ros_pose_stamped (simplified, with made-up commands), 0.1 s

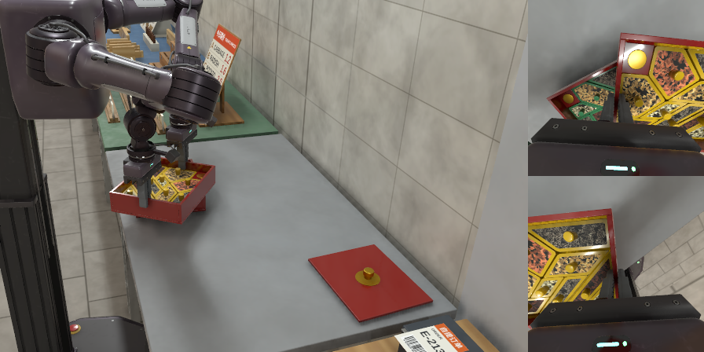R 222 -108 124, 0 0 -100, -41 -91 0, 7. L 319 109 123, 0 0 -100, -40 -91 0, 7. Base. Camera 325 -1323 795, 14 88 -44, 99 -14 4
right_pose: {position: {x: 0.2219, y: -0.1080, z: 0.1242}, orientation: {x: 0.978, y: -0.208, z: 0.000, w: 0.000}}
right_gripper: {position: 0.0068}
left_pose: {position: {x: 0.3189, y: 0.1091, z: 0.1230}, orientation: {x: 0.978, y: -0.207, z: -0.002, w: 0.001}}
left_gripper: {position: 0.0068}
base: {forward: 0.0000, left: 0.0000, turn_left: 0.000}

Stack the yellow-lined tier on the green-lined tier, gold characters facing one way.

right_pose: {position: {x: 0.2220, y: -0.1073, z: 0.1257}, orientation: {x: 0.978, y: -0.208, z: -0.001, w: -0.003}}
right_gripper: {position: 0.0000}
left_pose: {position: {x: 0.3189, y: 0.1075, z: 0.1247}, orientation: {x: 0.979, y: -0.205, z: 0.000, w: 0.003}}
left_gripper: {position: 0.0000}
base: {forward: 0.0069, left: -0.0135, turn_left: 0.124}
